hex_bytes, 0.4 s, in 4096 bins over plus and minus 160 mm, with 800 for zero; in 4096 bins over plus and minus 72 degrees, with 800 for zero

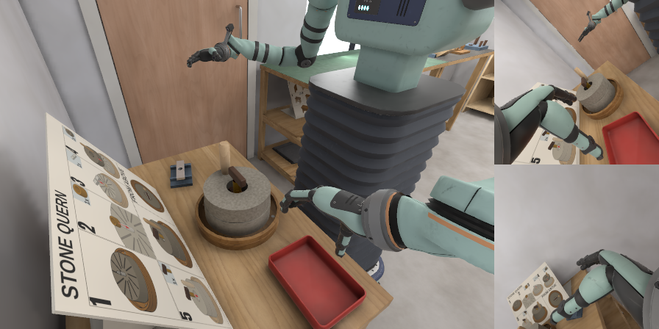R -137 204 871, 8 5 -100, -99 12 -8, 81, tips 13 -10 103, 18 89 104, 3 90 105. L 104 304 261, -19 95 23, 70 30 -65, 81, tips 13 10 103, 18 -89 104, 3 -90 105. Base. Camera 1262, 0 58 81, 100 -1 0

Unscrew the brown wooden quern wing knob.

8008008008008008000008008008008008008008008008008297AF7D08357F2899000800800800800800800800800800800800800
